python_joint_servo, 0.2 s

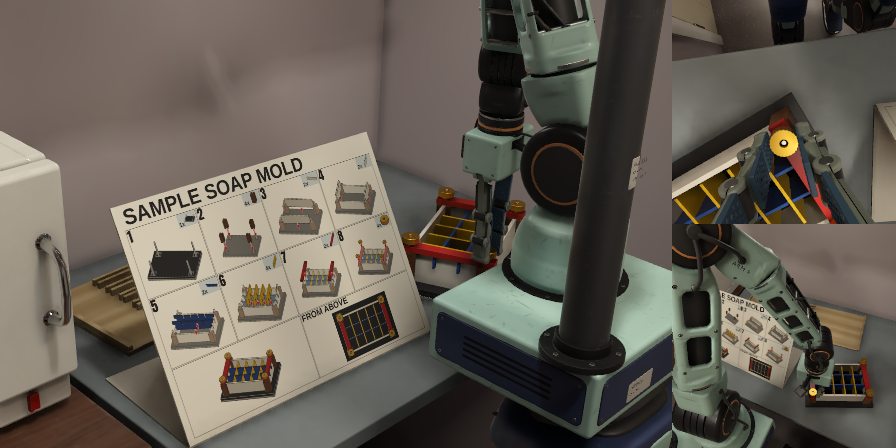R joints -8 19 -47 144 32 26 107, 257 -164 103, 0 0 -100, -12 99 0, 25. Torso joints 426. Base. Camera -543 996 796, 62 -65 -43, -71 -70 3
arm.servo_j([-0.147, 0.325, -0.827, 2.521, 0.557, 0.459, 1.862])
arm.gripper.move(0.025)
torso.move(0.426)
base.move(0.000, 0.000, 0.000)

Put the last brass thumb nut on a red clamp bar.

arm.servo_j([-0.248, 0.369, -0.946, 2.516, 0.661, 0.496, 2.231])
arm.gripper.move(0.019)
